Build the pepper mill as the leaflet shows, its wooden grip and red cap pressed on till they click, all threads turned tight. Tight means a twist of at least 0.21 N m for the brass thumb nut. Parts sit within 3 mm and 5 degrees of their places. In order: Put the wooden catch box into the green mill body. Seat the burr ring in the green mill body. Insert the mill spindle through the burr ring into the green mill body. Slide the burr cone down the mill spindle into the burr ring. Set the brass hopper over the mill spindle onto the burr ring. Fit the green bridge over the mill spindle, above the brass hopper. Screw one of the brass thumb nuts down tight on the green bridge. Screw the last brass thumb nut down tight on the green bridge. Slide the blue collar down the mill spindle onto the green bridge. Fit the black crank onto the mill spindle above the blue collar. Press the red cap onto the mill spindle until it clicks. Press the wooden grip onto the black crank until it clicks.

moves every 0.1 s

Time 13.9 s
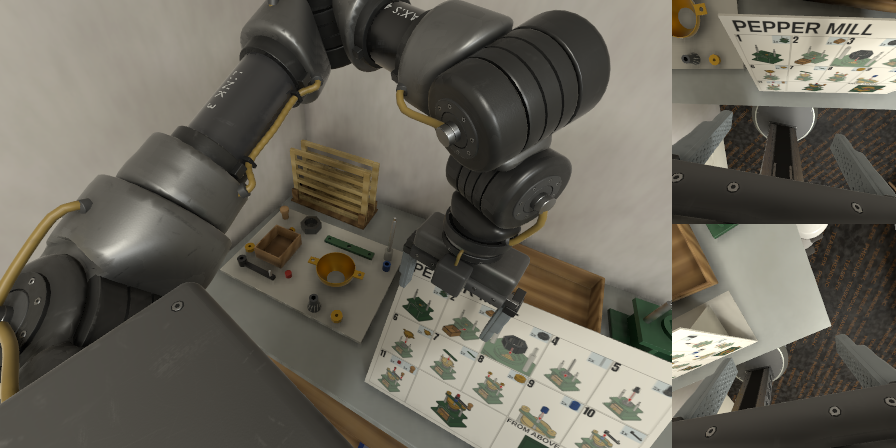C544 R647592255500600500575500433110e636510193 L537594305500600500575500434110e500515351 E542544

B500500536
B500500528
B500500520
L501499499 B500500512
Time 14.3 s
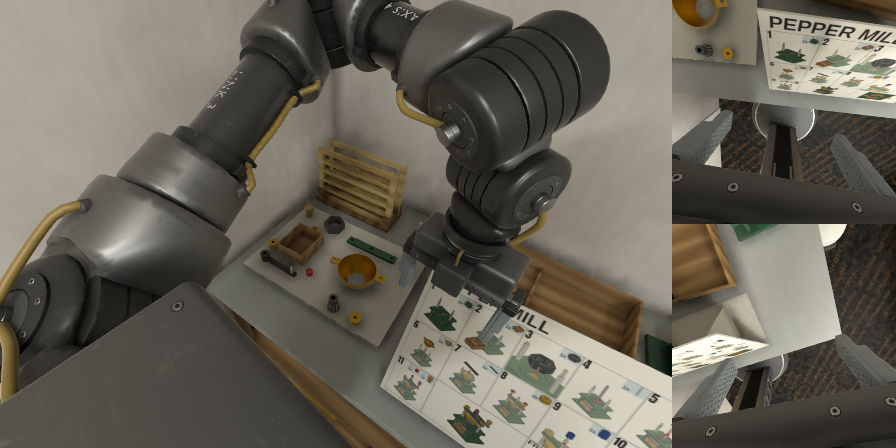C544 R647592255500600500575500433110e637510195 L537594305500600500575500434110e499515351 E542544

R501500498 B500500505
L501500499
R500500499
hold
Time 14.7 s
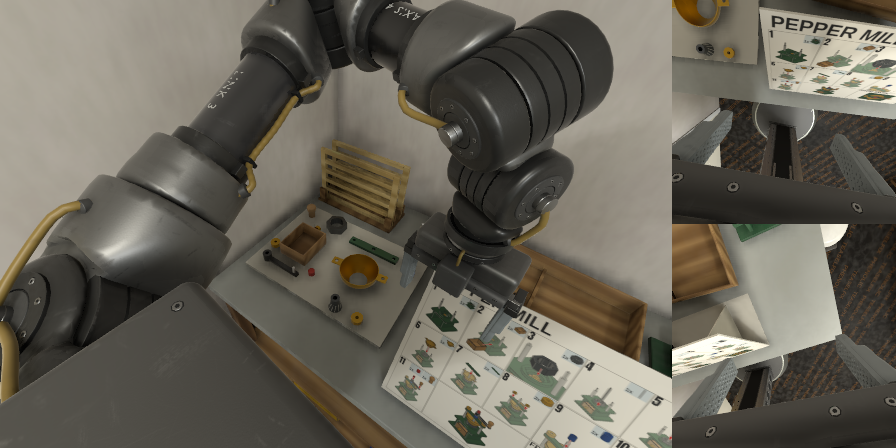C544 R647592255500600500575500433110e637510196 L537594305500600500575500433110e498515351 E542544

hold
hold
L501505514500481500500e489490501
L503510528500463500500e479480500
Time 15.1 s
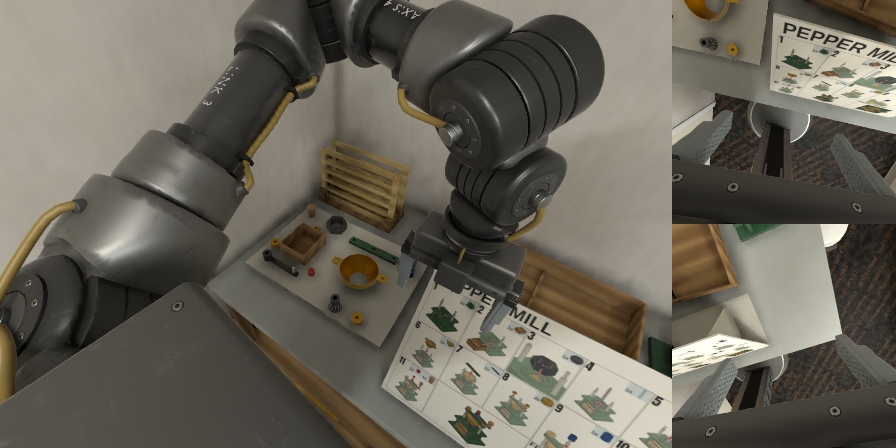C544 R647592255500600500575500433110e637510195 L538595307500600500581500442110e497513351 E542544

L503511535499454500500e478482501
L502512537499452500500e481498508
L502513537499452500500e485511513
L501514535499453500500
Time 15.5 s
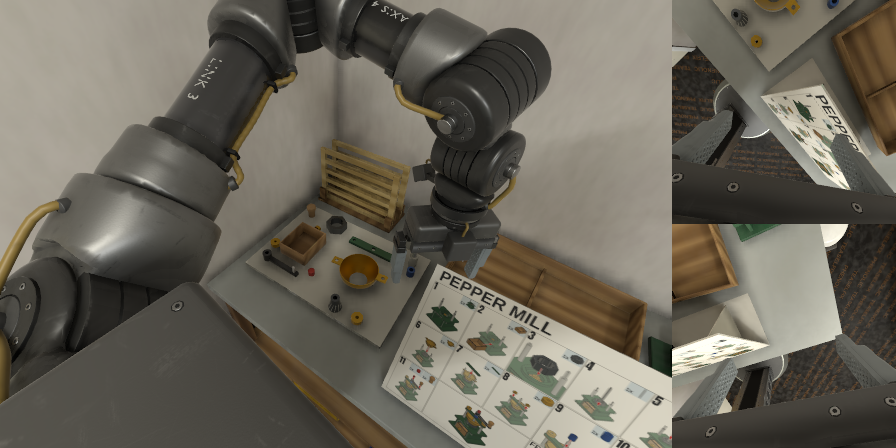C544 R647592255500600500575500433110e637510195 L539601325500600498598500518110e489511354 E542544

L500515535500452499500e486515513
L498516534500452499500e486507509
L497515532500452499500e486508509
L495515532500452499500e486514511
